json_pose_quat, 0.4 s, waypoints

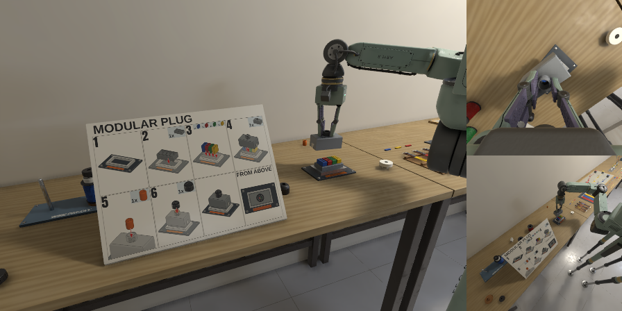R 648 -38 138, 1 0 -100, -77 -64 0, 23. Base. Camera -14 495 390, 88 -26 -38, -30 -95 -5
{"arm": {"position": [0.648, -0.038, 0.138], "rotation": [0.000, 0.906, -0.423, 0.004], "gripper": 0.023}, "base": [0.000, 0.000, 0.000]}

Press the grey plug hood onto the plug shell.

{"arm": {"position": [0.615, -0.032, 0.118], "rotation": [-0.001, 0.941, -0.339, 0.001], "gripper": 0.017}}
